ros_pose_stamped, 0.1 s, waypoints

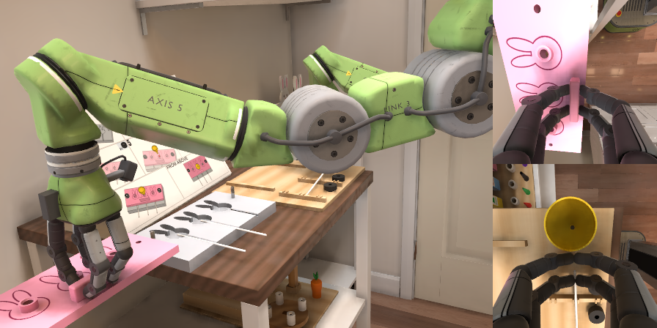R 443 -178 28, 1 -13 -99, -100 -3 0, 0, tips 18 -7 130, 18 6 130, -18 8 131, -18 -8 131. L 490 516 91, 4 -1 -100, -100 5 -4, 7, tips 18 11 145, 18 -12 146, -18 -12 146, -18 11 146. Base. Camera 29 862 396, 51 -81 -30, -86 -51 -7
right_pose: {position: {x: 0.4432, y: -0.1779, z: 0.0281}, orientation: {x: 0.715, y: -0.696, z: 0.048, w: 0.044}}
right_gripper: {position: 0.0000}
right_thumb: {thumb_x: 0.0184, thumb_y: -0.0074, thumb_z: 0.1299}
right_index: {index_x: 0.0184, index_y: 0.0059, index_z: 0.1298}
right_middle: {middle_x: -0.0184, middle_y: 0.0076, middle_z: 0.1306}
right_ring: {ring_x: -0.0184, ring_y: -0.0078, ring_z: 0.1305}
left_pose: {position: {x: 0.4897, y: 0.5158, z: 0.0910}, orientation: {x: -0.688, y: 0.725, z: -0.015, w: 0.009}}
left_gripper: {position: 0.0067}
left_thumb: {thumb_x: 0.0184, thumb_y: 0.0110, thumb_z: 0.1450}
left_index: {index_x: 0.0184, index_y: -0.0117, index_z: 0.1459}
left_middle: {middle_x: -0.0184, middle_y: -0.0116, middle_z: 0.1460}
left_ring: {ring_x: -0.0184, ring_y: 0.0111, ring_z: 0.1457}
base: {forward: 0.0000, left: 0.0000, turn_left: 0.000}

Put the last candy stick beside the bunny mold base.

right_pose: {position: {x: 0.4410, y: -0.1603, z: 0.0406}, orientation: {x: 0.680, y: -0.730, z: 0.046, w: 0.043}}
right_thumb: {thumb_x: 0.0184, thumb_y: -0.0058, thumb_z: 0.1293}
right_index: {index_x: 0.0184, index_y: 0.0051, index_z: 0.1291}
right_middle: {middle_x: -0.0184, middle_y: 0.0048, middle_z: 0.1288}
right_ring: {ring_x: -0.0184, ring_y: -0.0049, ring_z: 0.1287}
left_pose: {position: {x: 0.4896, y: 0.5153, z: 0.0925}, orientation: {x: -0.689, y: 0.725, z: -0.014, w: 0.009}}
left_gripper: {position: 0.0000}
left_thumb: {thumb_x: 0.0184, thumb_y: -0.0191, thumb_z: 0.1259}
left_index: {index_x: 0.0184, index_y: 0.0362, index_z: 0.1050}
left_middle: {middle_x: -0.0184, middle_y: 0.0363, middle_z: 0.1040}
left_ring: {ring_x: -0.0184, ring_y: -0.0320, ring_z: 0.1166}
base: {forward: -0.0006, left: -0.0005, turn_left: 0.000}
